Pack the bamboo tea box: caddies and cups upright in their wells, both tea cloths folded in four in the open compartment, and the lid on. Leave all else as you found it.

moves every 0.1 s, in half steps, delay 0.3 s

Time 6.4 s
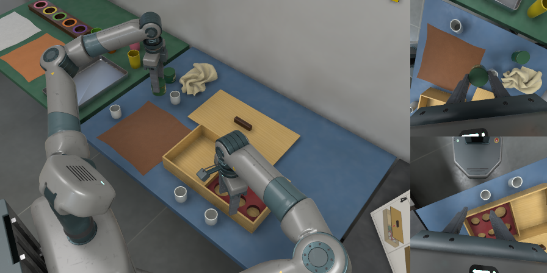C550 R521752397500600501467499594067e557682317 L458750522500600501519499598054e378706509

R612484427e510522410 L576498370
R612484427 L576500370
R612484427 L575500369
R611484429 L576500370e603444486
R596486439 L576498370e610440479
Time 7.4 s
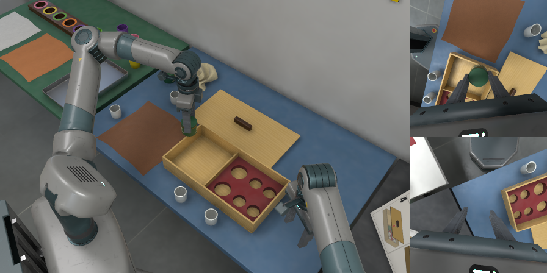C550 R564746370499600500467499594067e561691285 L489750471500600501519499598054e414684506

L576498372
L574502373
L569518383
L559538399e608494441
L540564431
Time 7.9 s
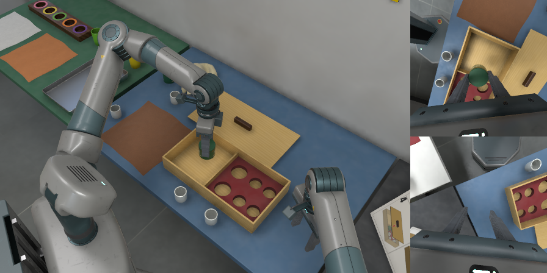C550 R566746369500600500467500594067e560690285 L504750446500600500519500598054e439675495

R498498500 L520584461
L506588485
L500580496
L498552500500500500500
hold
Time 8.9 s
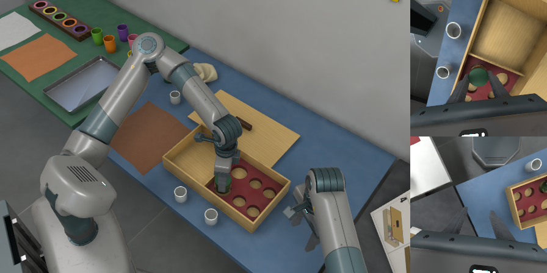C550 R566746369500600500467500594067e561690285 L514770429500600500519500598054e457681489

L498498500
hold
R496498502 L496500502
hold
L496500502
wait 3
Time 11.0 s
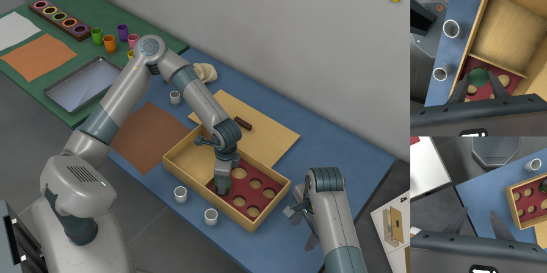C550 R565746369500600500467500594067e561691285 L514775429500600500519500598054e459683489

hold
L498498500
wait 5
R473504509 L498498500500500500510
R446512518 L498494500500500500507
R411522534 L498474500
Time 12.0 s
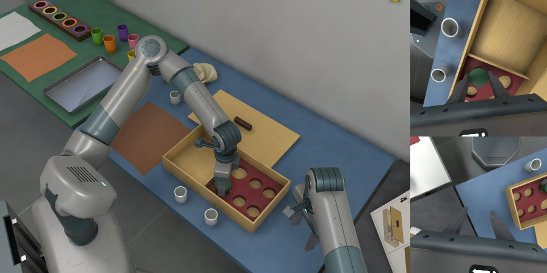C550 R565746369500600500467500594067e561691285 L514776429500600500519500598054e459684489

R390526545 L496448502
R375528553e502488566 L494416515
R370528557e499484579 L486398532
R368526561e496480591 L473410563
R369524565e494482601 L460436593500500500503
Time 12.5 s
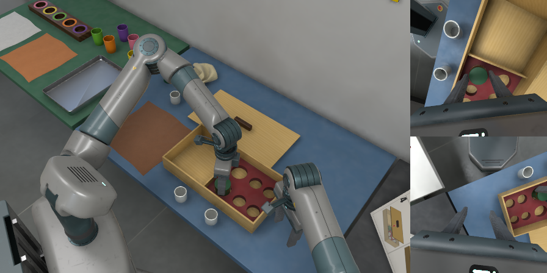C550 R549750376500600500467500594067e561690292 L514770430500600500519500598061e457681489

R371520569e489482610 L453468616
R374518573e481484617 L450488627
R376514577e474484624 L450496629
R378512580e466484629 L450498627502500500503
R381508584e459484632 L450500627
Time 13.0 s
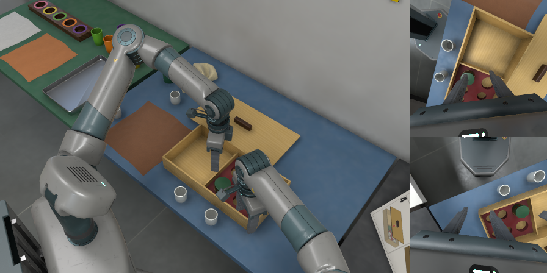C550 R523755390501600500467500595067e559685313 L507758448500600500519500598064e439680498

R385506586e451486631 L450500627
R385506586e444490629 L448500627
R387506585e438492626 L450500627502500500503
R387514585e434498622 L450500627
R393526583e433508616 L450498627
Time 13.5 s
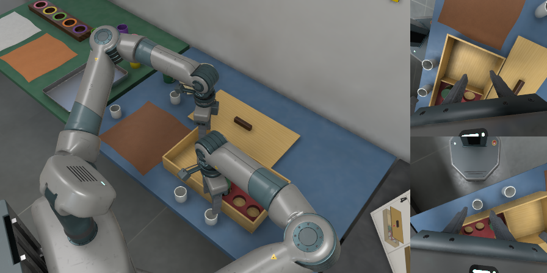C550 R499758407501600500467501595067e550681340 L497758474500600500519500598067e418688506

R415542564e446520595 L450498627
R441550543 L450498627
R468538522 L450498627
R487522508 L452498626502500500504e454528505
L450498627e460520503
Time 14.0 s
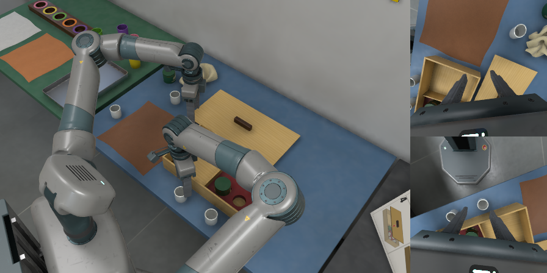C550 R480764423500600499467501594067e537682362 L487758501500600500519500598070e402695510

L450498627502500500505
L450498627
L450500627
L450500627
L450500627502498500503
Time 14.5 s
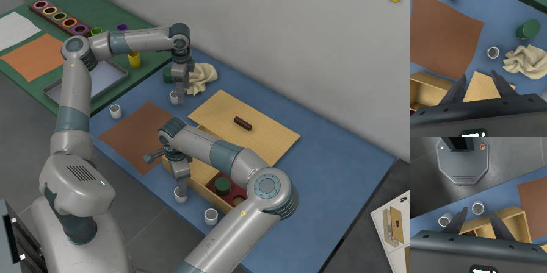C550 R478767424500600500467500594067e536683364 L477758527501600499519501598075e393700511

L450498627e514502502
L452500626e522498501
L452506626e534496502
L455514620
L463528597
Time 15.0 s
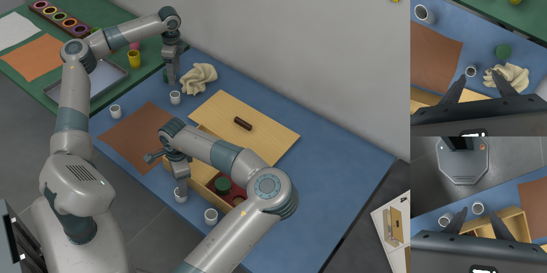C550 R478767424500600500467500594067e536683364 L467759554501600499518501598078e393703511

L474536569
L486530538
hold
hold
hold
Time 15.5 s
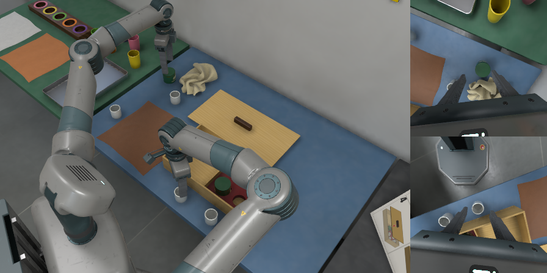C550 R478767424500600500467500594067e536683364 L460765573501600499518501598078e399705512

hold
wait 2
R500498496 L501496494
hold
R502498496 L501496494
hold
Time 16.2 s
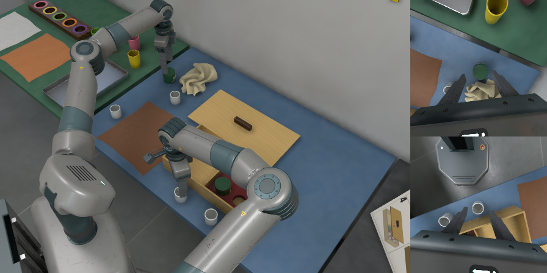C550 R478767424500600500467500594067e537683364 L459765573501600500518500598078e399705512

hold
hold
L500510504
L503524510
L503544510
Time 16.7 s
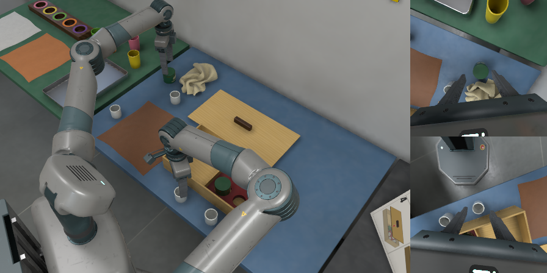C550 R478767424500600500467500594067e537683364 L460765573501600500518500598078e399705512

L503554508500502500497
L500556502
L500546500
L498528496
hold
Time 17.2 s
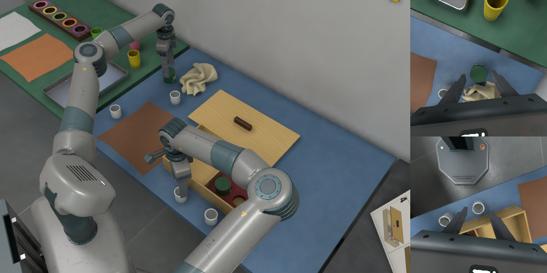C550 R478767424500600500467500594067e537683364 L460774575500600500519500598075e401708513

L498502496
L500498496500500500474
hold
hold
hold
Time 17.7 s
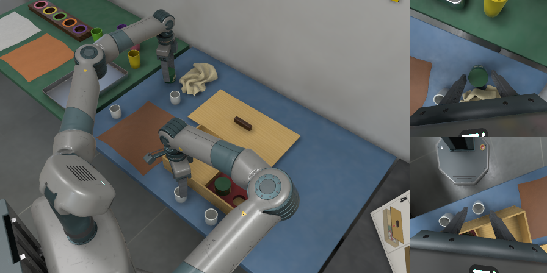C550 R478767424500600500467500594067e537683364 L460778575500600500519500598061e401710513

hold
L498496498502500500493
L498496498502500500504
hold
hold
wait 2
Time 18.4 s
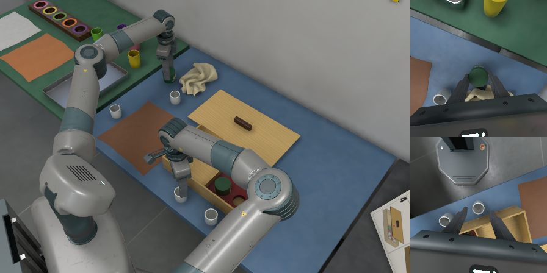C550 R478767424500600500467500594067e537683364 L460778575500600500519500598054e400710513

hold
L500470496e514484500
L500442496
L502402496
L503378490
L514374468
L529386440e511450491
L544422410500500502500
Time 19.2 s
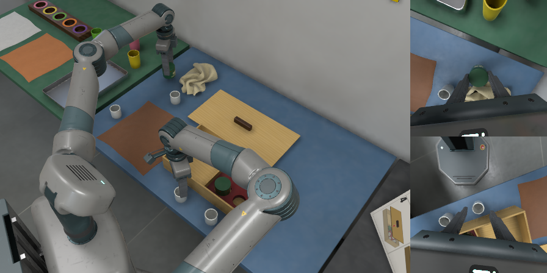C550 R478767424500600500467500594067e537683364 L461763575501600500519499598054e401705512

L556454389
L562482376
L566494372e498492498
L566498370e508492499
L567498367e514486496
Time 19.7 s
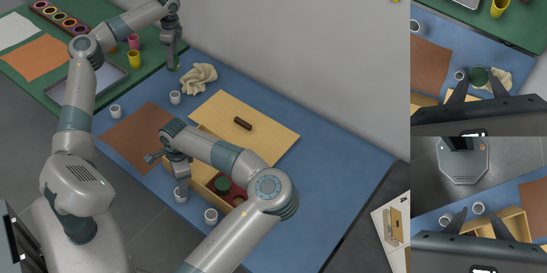C550 R478767424500600500467500594067e537683364 L469751558500600501519499598054e400698511

L567498367e526486497
L567498367e534482496
L568498369e542482495
L568498369e549478492
L568498369e557478491
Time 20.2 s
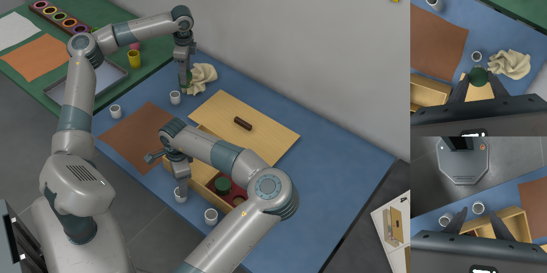C550 R478767424500600500467500594067e537683364 L483751533500600501519499598054e402695510

L569498369e563474489
L569498369e569472486
L568498369e574470481
L568498369e578472479
L566498370e584472474
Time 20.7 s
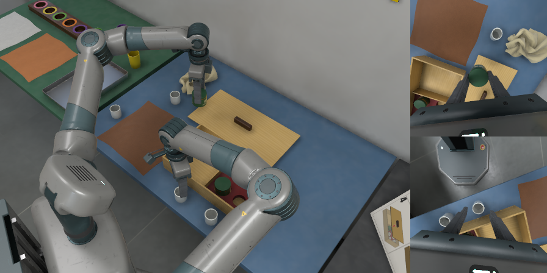C550 R478767424500600500467500594067e537683364 L497751507500600501519499598054e412690508

L566498370e587472470
L566498370498500500500e591472465
L568498369e594472461
L568496371e597474455
L568496371e599476450
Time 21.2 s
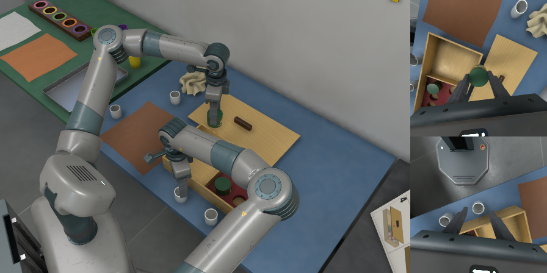C550 R478767424500600500467500594067e537683364 L512751478500600501519499598054e429683502

L566500374e597480447
L559518382e593490449
L551540400e584504456
L534566432
L518582462
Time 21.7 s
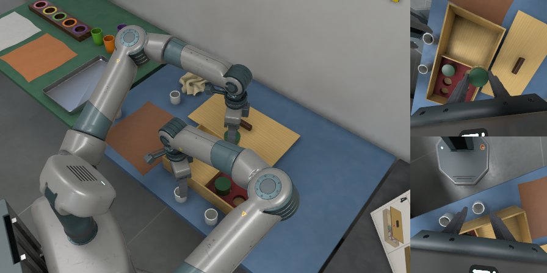C550 R478767424500600500467500594067e536683364 L525751455499600500519500598054e449678492

L504586485
L499576494
L500550496
L500526496
hold
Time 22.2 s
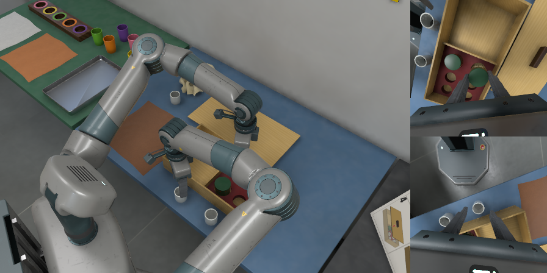C550 R478767424500600500467500594067e536683364 L529767447500600500519500598054e458684490

hold
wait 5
L500500496
L499502494
L499506494e504500498
L497510494
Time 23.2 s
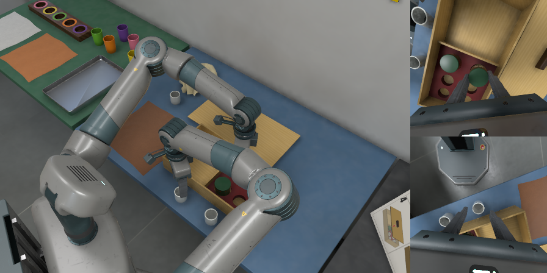C550 R478767424500600500467500594067e536683364 L529771447500600500519500598054e458686491

L498512496
L498512498
L500514498
L500512498
L500514498
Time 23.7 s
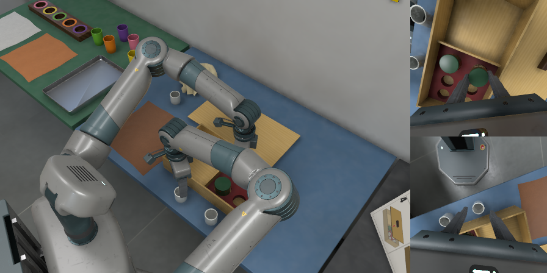C550 R478767424500600500467500594067e536683364 L529773446500600500519500598054e459686490

L500512498
L500512498
L500510498
hold
L500498498
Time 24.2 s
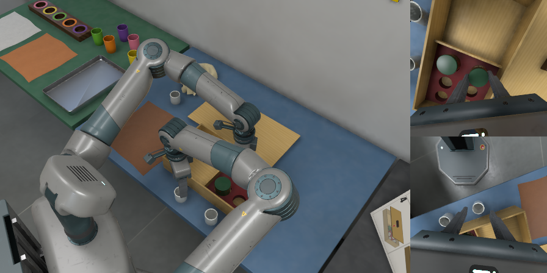C550 R478767424500600500467500594067e536683364 L529776446500600500519500598054e460688491

hold
hold
hold
hold
hold
R500502498500500500497 L498498498500500500510
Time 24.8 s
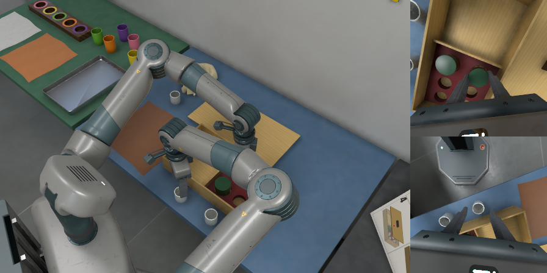C550 R478767424500600500467500594067e536683364 L529777446500600500519500598054e460689491

R498524496 L498498498500500500507
R498548496 L498496498
R497568494 L500482496
R497570494 L500464496
R497550494 L500440496
R498526496500500500497 L500424498
R498508498500500500497 L498426498
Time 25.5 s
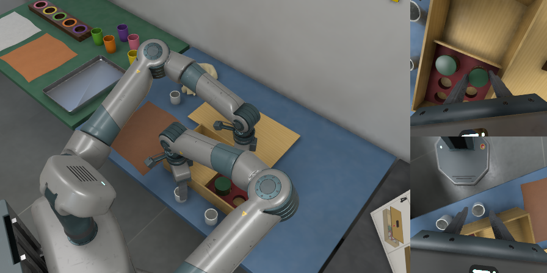C550 R478774424500600500467500595064e537689366 L529776446500600500519500598061e459688491

L498438498
L498462498e497480492
R500498498 Le501488494
hold
R500498496502500500474 L500496496
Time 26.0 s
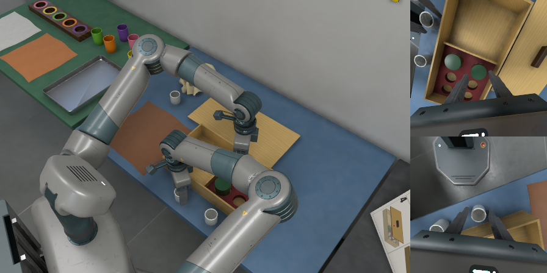C550 R478779423500600500467500594061e538691367 L529763446500600500519500598061e457682490

hold
R500498498
hold
R500498498500500500492
hold
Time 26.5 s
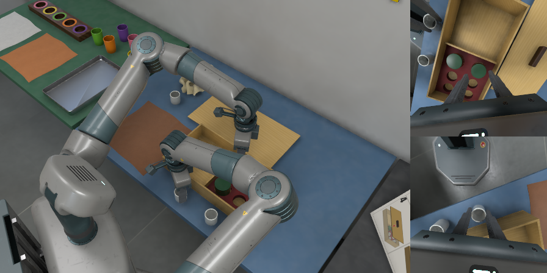C550 R478779423500600500467500594041e538691367 L529761446500600500519500598061e457681489

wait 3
L498500498
hold
hold
R500472498 L484498520
R500444498 L469496542
R500406498 L448494574
R504384498e493440471 L435494596e413516552
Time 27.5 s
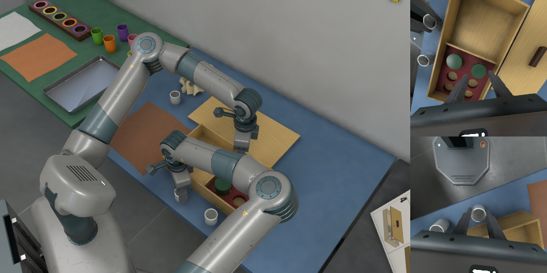C550 R478779423500600500467500594041e538690367 L529761447500600500519500598061e456681490

R528378495e501440456 L426496609e401520554
R557388489 L424496613e397524552
R591420484 L422494614e397528548
R617454481 L423494616e398528542
R633482481 L423496616e400532538
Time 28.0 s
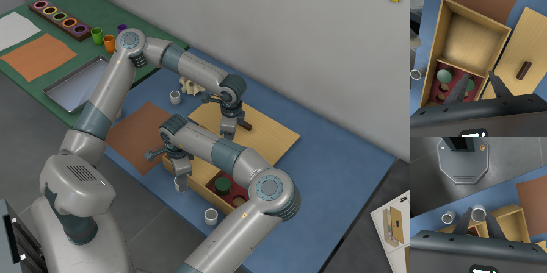C550 R482758423500600500467500594041e538679360 L516761466500600499519501598061e439685500

R639494480 L423494616502498500503e403530531
R639498480 L423494616e406532527
R637502480 L423494616e410534522
R623520482 L421496616e415534518
R605542484 L422494614e421532513
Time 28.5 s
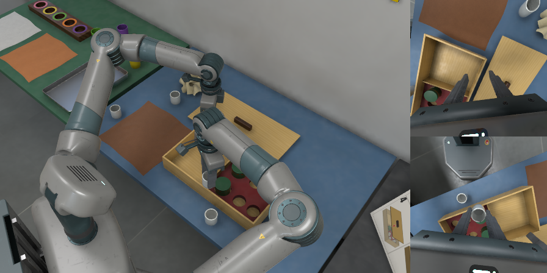C550 R507752420499600500467500594041e548682345 L501760490501600499518500598064e417691508

R569568488 L423494616e426528508
R537582492 L423494616
R512586497 L421496616
R502576498 L422496614
R498550498 L424506611
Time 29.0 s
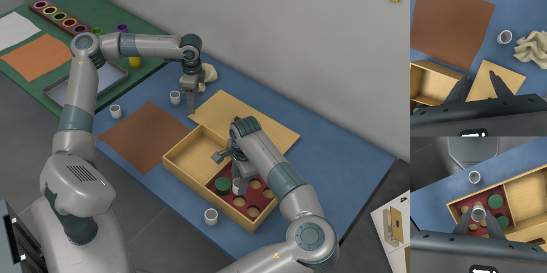C550 R527762417499600500467500594041e555690337 L485760514500600499518500598064e400697510

L428518607e462528502
L441536585e470524501
L458544559
L479536529
L491520511
